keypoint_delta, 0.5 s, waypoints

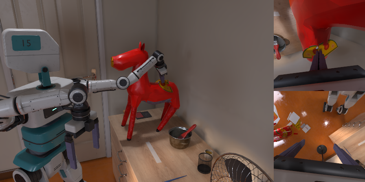R -206 559 737, 0 100 0, 45 0 89, 128. L 189 569 1637, 19 86 48, -36 -39 85, 2. Camera 980, 0 37 93, 100 1 0

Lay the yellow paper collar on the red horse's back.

R500500500 L500500500486484535514515467
